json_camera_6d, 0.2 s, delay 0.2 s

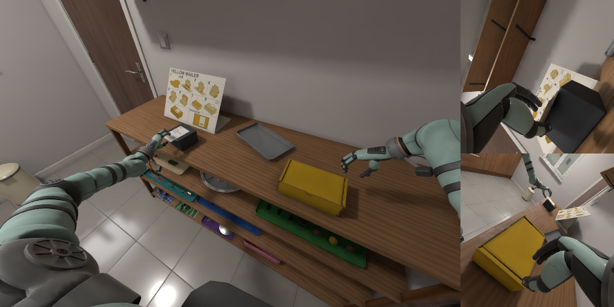R 411 62 548, 3 73 68, -83 -36 42, 34, tips 12 16 104, 17 63 105, 4 63 106. L -307 -73 806, 21 -23 95, -32 90 29, 31, tips 13 -18 104, 17 -61 105, 4 -61 105. Base. Head 23 39. Camera 1427, -3 -73 -68
{"right": {"position": [0.411, 0.062, 0.548], "rotation": [-0.557, 0.577, -0.597, -0.830, -0.363, 0.423], "gripper": 0.034, "thumb": [0.012, 0.016, 0.104], "index": [0.017, 0.063, 0.105], "middle": [0.004, 0.063, 0.106]}, "left": {"position": [-0.307, -0.073, 0.806], "rotation": [0.923, 0.369, -0.110, -0.324, 0.899, 0.293], "gripper": 0.031, "thumb": [0.013, -0.018, 0.104], "index": [0.017, -0.061, 0.105], "middle": [0.004, -0.061, 0.105]}, "base": [0.000, 0.000, 0.000], "head": [0.394, 0.678]}

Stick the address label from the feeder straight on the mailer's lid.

{"right": {"position": [0.411, 0.062, 0.548], "rotation": [-0.557, 0.576, -0.598, -0.830, -0.363, 0.423], "gripper": 0.035, "thumb": [0.012, 0.016, 0.104], "index": [0.017, 0.063, 0.105], "middle": [0.004, 0.063, 0.106]}, "left": {"position": [-0.308, -0.073, 0.805], "rotation": [0.923, 0.369, -0.110, -0.324, 0.899, 0.293], "gripper": 0.031, "thumb": [0.013, -0.018, 0.104], "index": [0.017, -0.061, 0.105], "middle": [0.004, -0.061, 0.105]}, "base": [0.000, 0.000, 0.000], "head": [0.392, 0.679]}
